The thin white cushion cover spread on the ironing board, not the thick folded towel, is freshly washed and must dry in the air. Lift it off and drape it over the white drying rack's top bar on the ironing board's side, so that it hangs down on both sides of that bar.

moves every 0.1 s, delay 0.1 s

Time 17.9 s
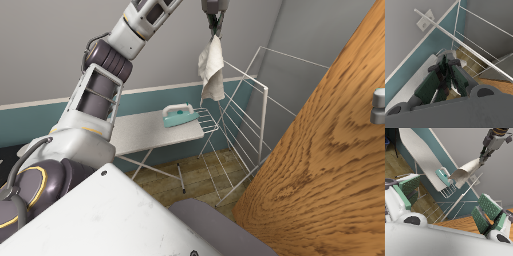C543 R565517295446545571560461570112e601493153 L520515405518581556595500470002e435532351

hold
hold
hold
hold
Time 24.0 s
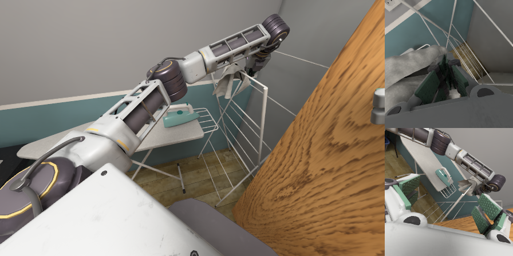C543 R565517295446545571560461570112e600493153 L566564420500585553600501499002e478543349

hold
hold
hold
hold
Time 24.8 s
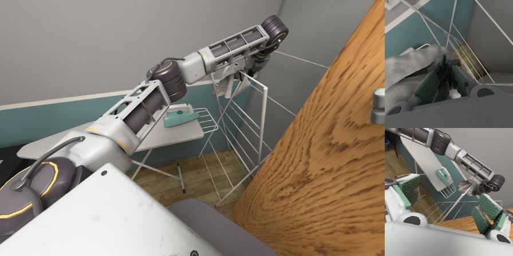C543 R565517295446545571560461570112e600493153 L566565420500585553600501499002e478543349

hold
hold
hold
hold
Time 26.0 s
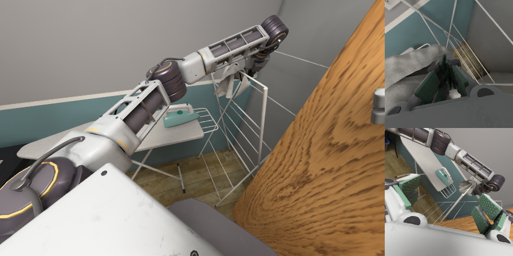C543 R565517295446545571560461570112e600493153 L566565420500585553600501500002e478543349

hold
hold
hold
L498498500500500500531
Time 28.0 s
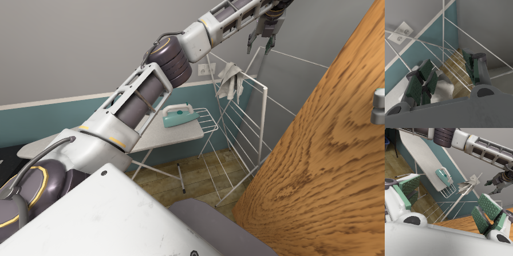C543 R565517295446545571560461570112e600493153 L570529419516580558596500473066e481528344

L471470488502505499500
L468478486502504499513
L466483485502504499500
L464485485502504499514
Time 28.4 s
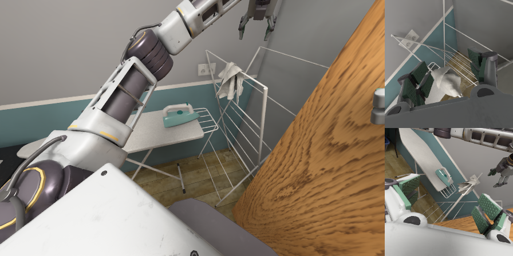C543 R565517295446545571560461570112e600493153 L556516412523577560593500465087e463526349

L462485484501504499500
L462485483501504500515
L464485484502504500500
L471488487501503499507
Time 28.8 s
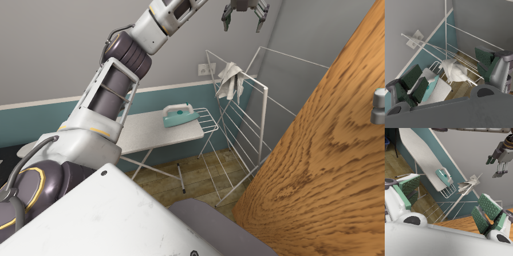C543 R565517295446545571560461570112e601493153 L543511406527575560591500459109e451527350

L480492491500502500500
L490496495
L496498498500500500500
L499499499
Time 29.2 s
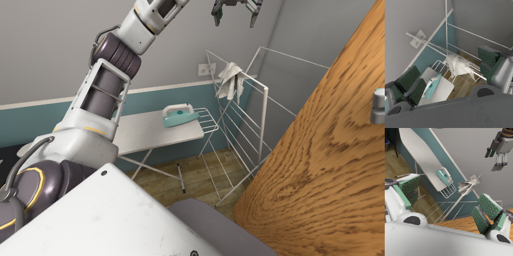C543 R565517296446545571560461570112e601493154 L536508403529574560590500456112e443528351

hold
hold
hold
hold
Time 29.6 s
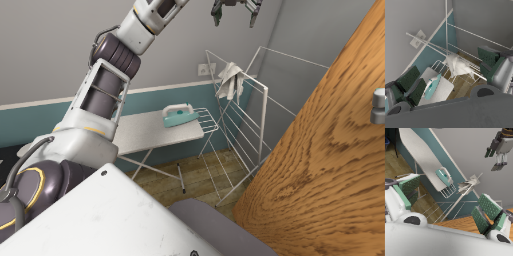C543 R565517295446545571560461570112e600493153 L536508403529574560590500457112e442528351

hold
hold
hold
hold
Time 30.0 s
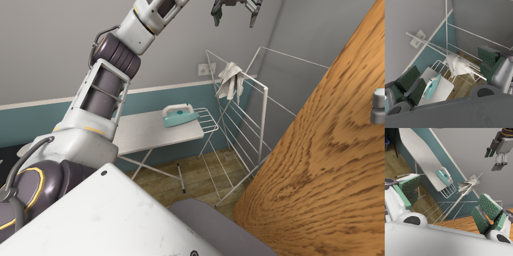C543 R565517296446545571560461570112e600493153 L536508403529574560590500457112e442528351

L499498498
hold
hold
hold
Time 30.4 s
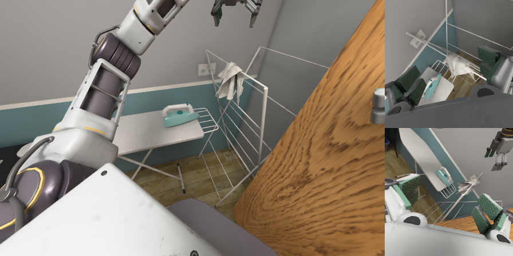C543 R565517295446545571560461570112e600493153 L536508403529574560590500457112e442528351

done
